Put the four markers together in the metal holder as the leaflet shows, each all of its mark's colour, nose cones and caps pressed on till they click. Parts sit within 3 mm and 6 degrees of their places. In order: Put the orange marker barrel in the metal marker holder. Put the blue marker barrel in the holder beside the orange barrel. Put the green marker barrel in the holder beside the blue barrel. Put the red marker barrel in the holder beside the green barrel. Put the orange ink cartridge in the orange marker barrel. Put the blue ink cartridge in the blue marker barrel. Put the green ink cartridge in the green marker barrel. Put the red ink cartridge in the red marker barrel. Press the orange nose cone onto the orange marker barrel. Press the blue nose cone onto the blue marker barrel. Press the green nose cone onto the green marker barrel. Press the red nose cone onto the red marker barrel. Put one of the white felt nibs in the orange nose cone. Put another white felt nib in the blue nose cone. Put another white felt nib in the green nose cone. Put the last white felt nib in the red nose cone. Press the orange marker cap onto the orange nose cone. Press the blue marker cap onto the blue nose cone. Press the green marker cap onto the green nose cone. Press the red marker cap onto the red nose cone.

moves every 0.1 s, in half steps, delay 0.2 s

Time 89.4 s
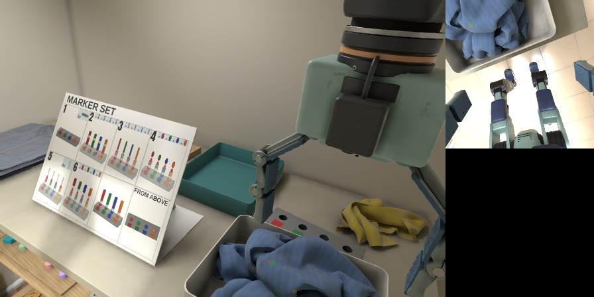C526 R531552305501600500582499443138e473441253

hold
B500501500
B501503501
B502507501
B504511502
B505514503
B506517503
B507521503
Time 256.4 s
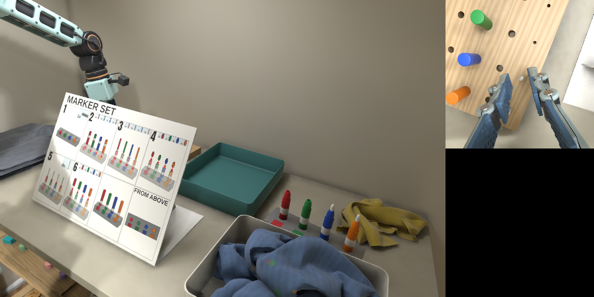C526 R421596466525597502506500400026e368492393

R503534504
R503544504
R500542502
R500534500
R500520500502500500500
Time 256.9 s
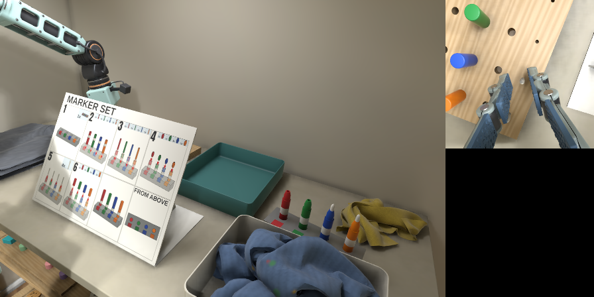C526 R422604466525597502506500400026e368496395

R500508498
hold
hold
R500500502
R500500502500500500480
hold
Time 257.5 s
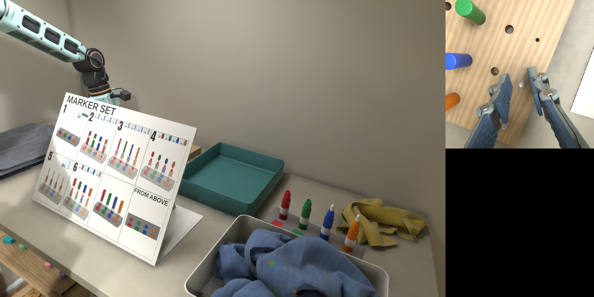C526 R421607466525597502506501400026e368497396

hold
hold
hold
hold
R500498500
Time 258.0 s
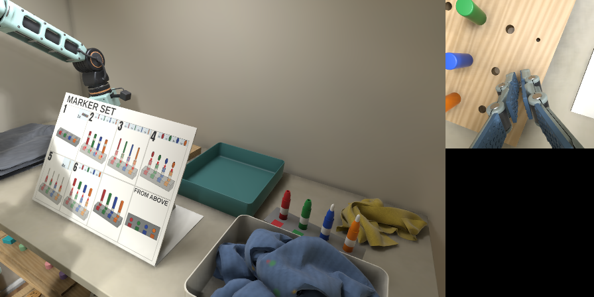C526 R421607466525597502506501400006e368497396

R500486500
R500468498
R500444498
R506430497
R532434485500498500500
R561446467498494500500
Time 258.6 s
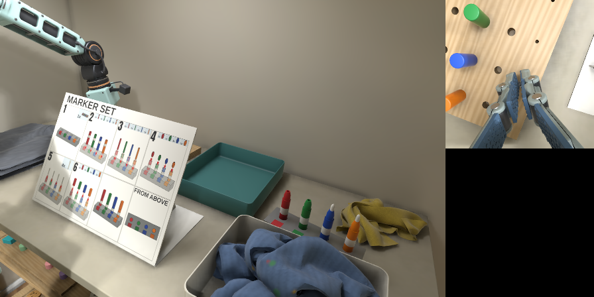C526 R421598466525597503506501400006e368491393

R582460458498492500500e532458486
R588474455500492500500e535464490
R591480452500492500500
R591482450500494500500
R591484450500494500500
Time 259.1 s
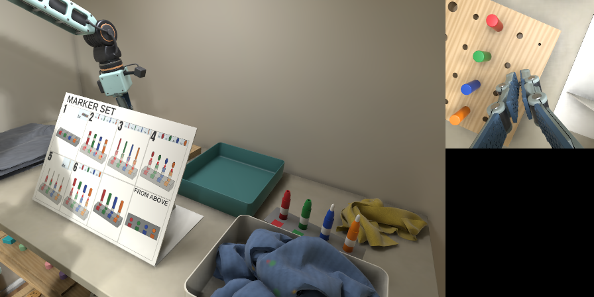C526 R440587456525597504512501401006e378479389

R591484450498492498500
R591486448498492498500
R589488449500492500500
R589488449500492500500
R588488447500492498500e553486487
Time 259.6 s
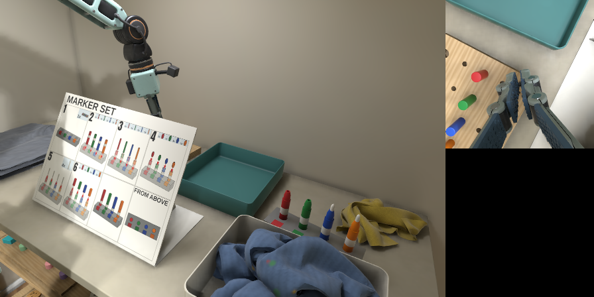C526 R465582442525597505519500402006e393471386

R590488446500492498500e553488487
R588488447500494500500e559488486
R588490447500494500500e562490485
R588490447500492498500e562494483
R586490447500492498500e562496482
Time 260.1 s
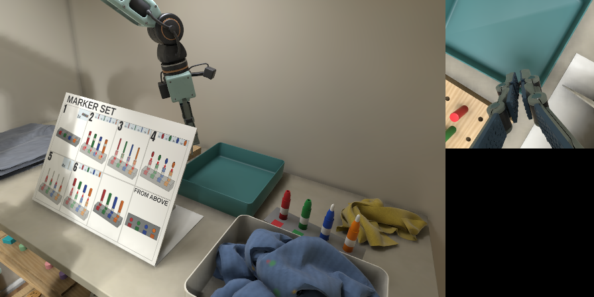C526 R490579427524597507526500404006e409468382

R590492444502492500500e564498481
R590494442502492500500
R589492440500492498500
R586492443500492498500
R586494443500492500500
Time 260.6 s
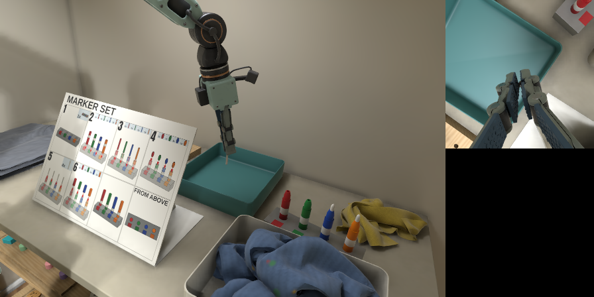C526 R514577412524597509534500406006e427467376

R587496441500492500500
R587496441500492498500
R585498441502492498500
R583498441502492498500
R576502445500494500500e557530476
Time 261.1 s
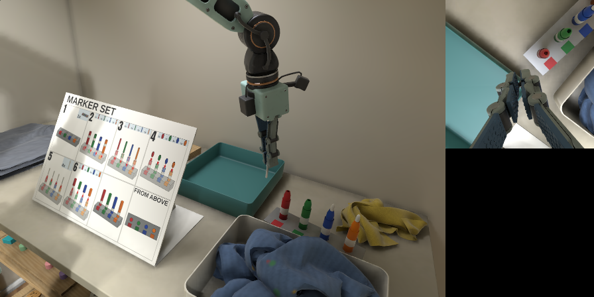C526 R537576396523597510541499409006e445472369

R563506455500494500500e549532480
R543510468
R527510479500498498500
R511506492
hold
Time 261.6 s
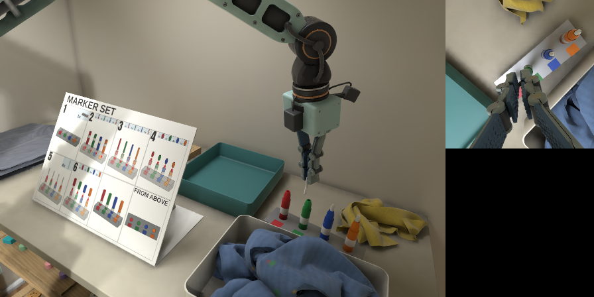C526 R554577383522597511546500411006e457479363

R500500500
hold
hold
R502504500502500500500
R502506500504500501500
R502508498
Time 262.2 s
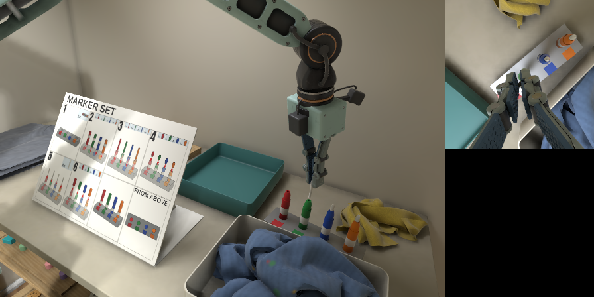C526 R555578383523597511546499411006e457479363

R500510500
R498512502
R500510500
R502510500
R500510500
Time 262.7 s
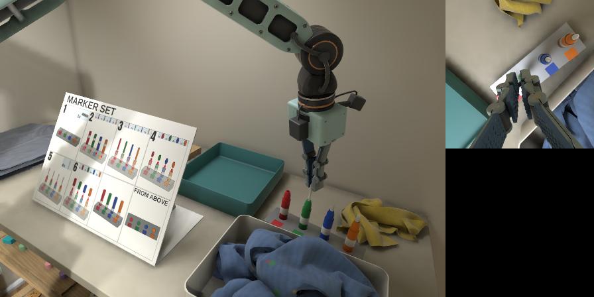C526 R555580383522597513546501411006e458480362

R500510500
R500510500
R500510500
R500510500
R500510500
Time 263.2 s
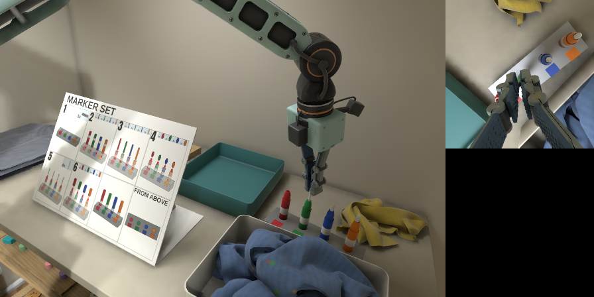C526 R555583383522597513546501411006e459481363

R502510500
R502510500
R500510500
R500510500
R500508500
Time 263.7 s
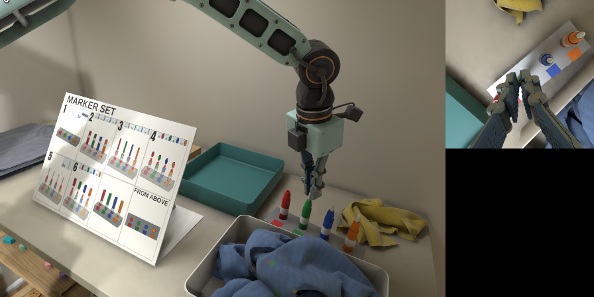C526 R555586383522597513546501411006e460482363

R500506500
hold
hold
R500500500500500500520
hold
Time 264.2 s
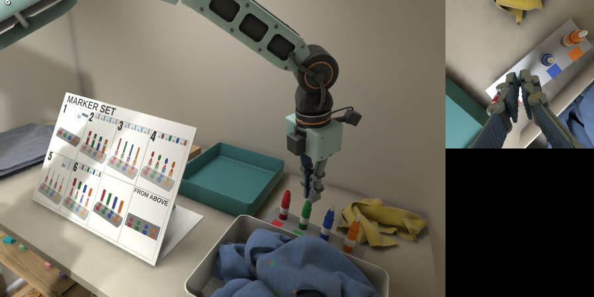C526 R555588382522597513546501411006e460483363

hold
hold
hold
R500492500
R500480500
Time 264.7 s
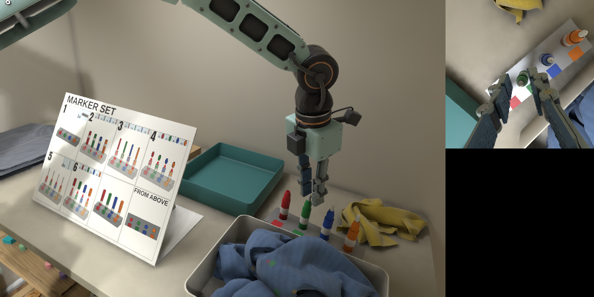C526 R555588382522597513546501411026e460483363

R500460500
R498442500
R475446520500502500500
R444468550500506500500
R422488570500508500500e436470539
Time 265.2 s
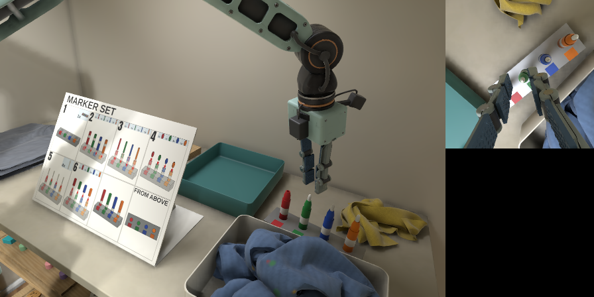C526 R553577384523597513545501411026e456477362

R417498571498508502500e434478542
R416504565498506502500e435482537
R415508563500506500500
R413510561500508500500
R412510557498508502500
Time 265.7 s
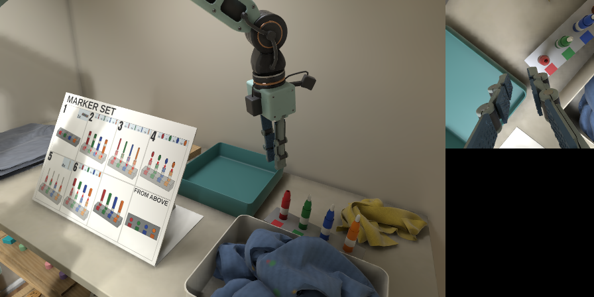C526 R531576402524596512539501408026e438470372

R410510556498508502500
R408510556500508500500
R410510554500506500500
R408514554498506502500e435502525
R408514554498508502500e433508525
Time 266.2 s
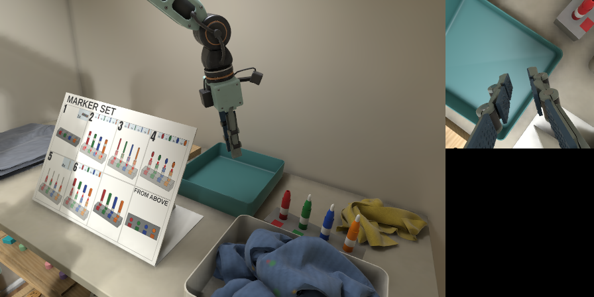C526 R507578418525596510533501405026e421467378

R408514554498508502500e435508521
R409514552500506500500e438508518
R409514552500506500500e438510517
R409514550498508502500e438516517
R407514550498508502500
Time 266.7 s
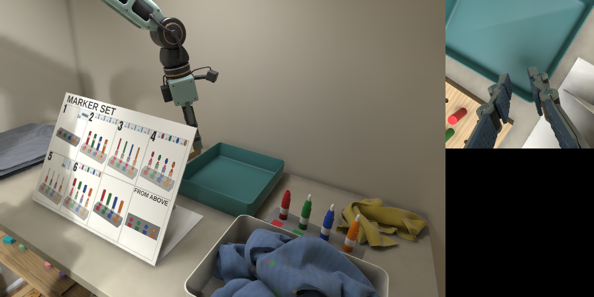C526 R484582431525597508527501404026e406468383

R407516552500508500500
R407516552500506500500
R407514552500506500500
R409516550500508500500
R409516550500508502500
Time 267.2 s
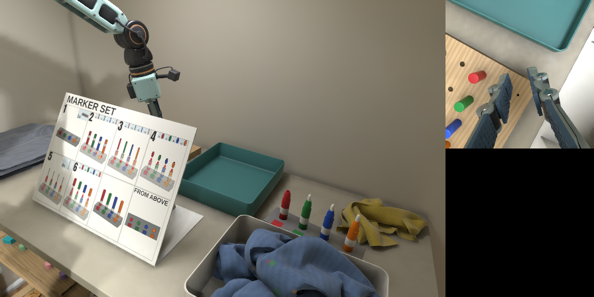C526 R456586447525597506519501402026e386475388

R407516552500506502500e449536511
R407516550500506500500
R407518550500506500500
R407518552500508502500
R409518550500508502500
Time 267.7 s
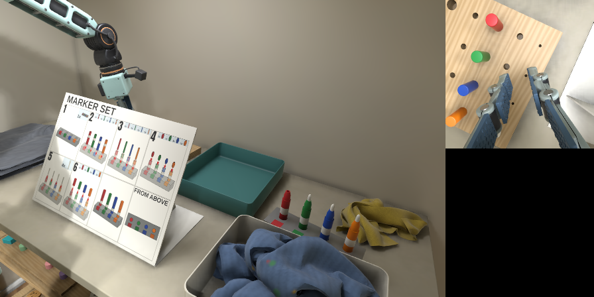C526 R430591461525597504512501401026e372485391

R417518546500506500500
R426518541500506500500
R444514530
R465512520500502502500
R484506511
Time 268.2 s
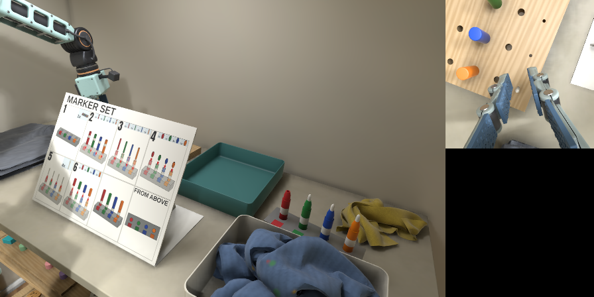C526 R409595473525597502506500400026e365496394

hold
R498500500
hold
hold
R500512502
R503528504
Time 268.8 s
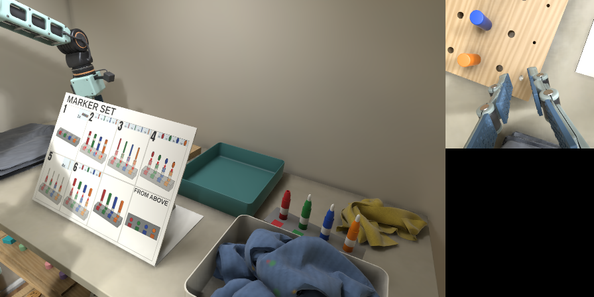C526 R407596474525597502506501400026e365497394

R502540502e495526507
R500544502
R498538500
R500524502502500500500
R500512500
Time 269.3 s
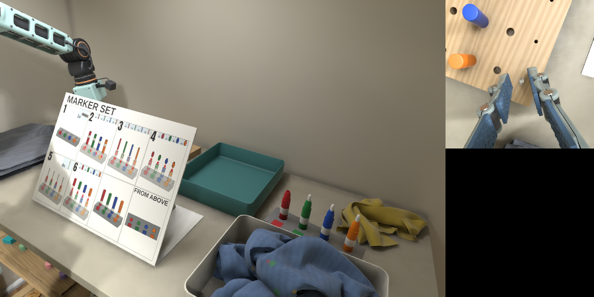C526 R407605475525597502506500400026e365504396

hold
hold
hold
R500500500500500500480
hold
hold
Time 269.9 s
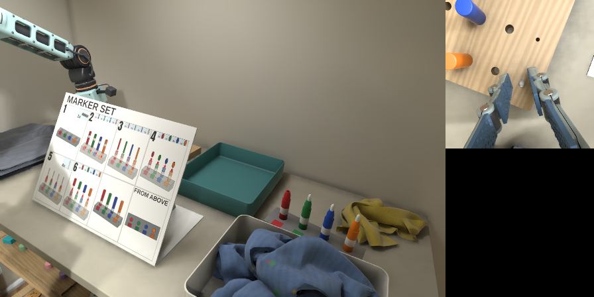C526 R407607475525597503506501400026e365504397

hold
hold
hold
R500496500
R500482500
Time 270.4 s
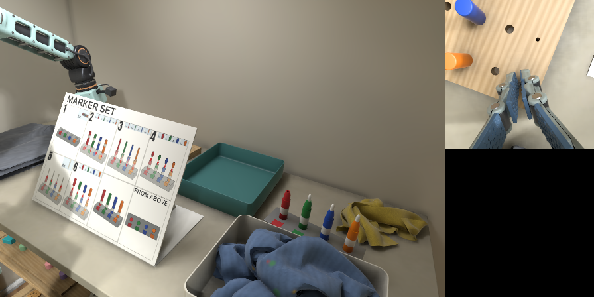C526 R407607475525597502506501400006e365504397

R500462500
R500440500
R509426494
R537428478500496500500
R562440461498492500500
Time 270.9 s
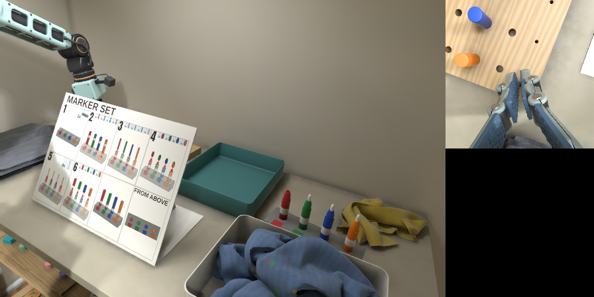C526 R408595475525597503506501400006e365497394

R579458452498492500500e519446481
R589470449500492500500
R588478447500492500500
R590480444498492498500
R590484446498494498500
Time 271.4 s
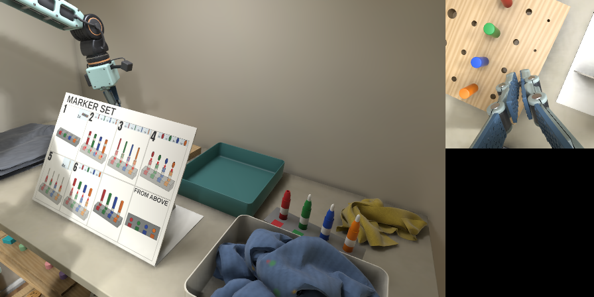C526 R429584462524597505513501401006e372481388

R592486446500494500500
R590486446500492500500
R590486444500492498500e545474488
R590488444500492498500e545478490
R590490446500492500500
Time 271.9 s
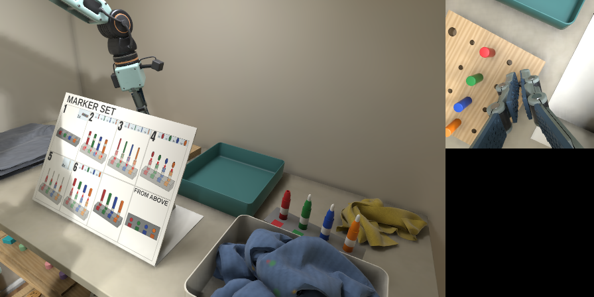C526 R454580446524597506521501402006e384471384

R592490446500492500500
R592492444498492498500
R592492444500492498500
R592492446500492500500
R590492446500494500500
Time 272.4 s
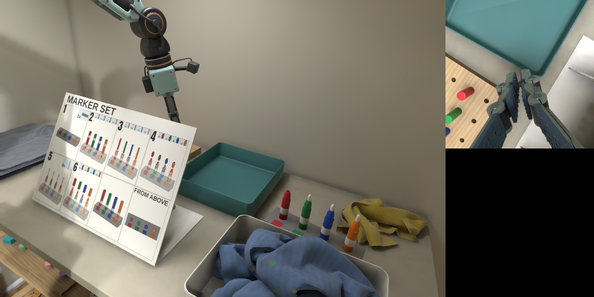C526 R476577432524597507528500404006e397466382

R592492444500494498500
R592494444500492498500e561500488
R594494444500492500500e563504487
R592496444500492500500e566506485
R592498444500492498500e566508483
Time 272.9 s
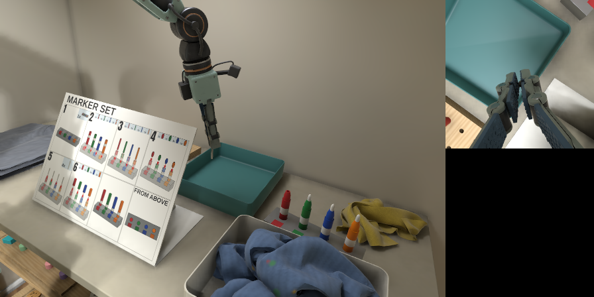C526 R504575416523597509535500406006e418465377

R592498444502492498500e566512481
R592500446502492498500
R592500446500492498500
R588502447500492500500
R579506450500492500500
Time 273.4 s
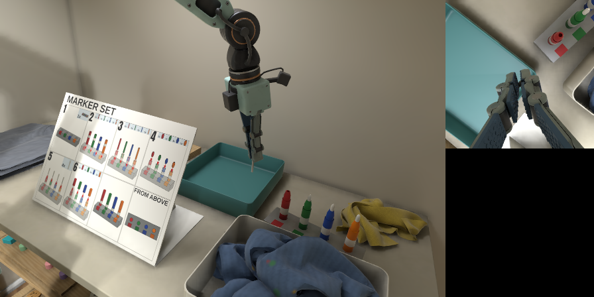C526 R529575400523597510542499409006e437469372

R566508458500494498500
R542510475502496498500
R524510486
R511506494
hold
